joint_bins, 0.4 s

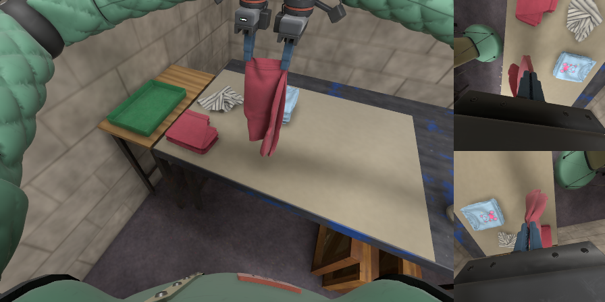R joints 92 47 -76 118 98 -103 8, 656 -161 1243, 0 -1 -100, -91 42 0, 5. L joints 93 22 -79 103 95 -102 -33, 702 -64 1244, 0 0 -100, 91 -42 0, 3. Torso joints 769. Base. Head 0 52. Camera 138 -3 1521, 62 0 -79, 0 -100 0

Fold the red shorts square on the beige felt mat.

129 128 128 130 129 128 130 0 129 129 129 131 128 128 130 13 128 128 128 128 128 128
